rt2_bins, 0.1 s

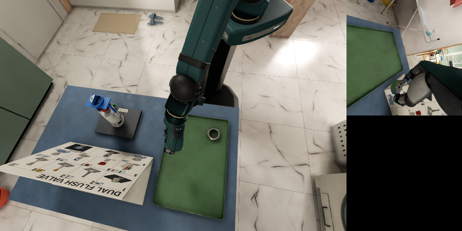R 408 -524 1031, -28 -35 -89, 93 -33 -17, 22, tips 15 21 125, 15 71 126, 6 44 69. Base. Camera 562 -524 1582, -39 10 -91, 41 91 -7

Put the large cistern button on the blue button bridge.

0 114 117 134 126 129 122 237 128 128 128 128 128 128 128 128 128 128 128 128
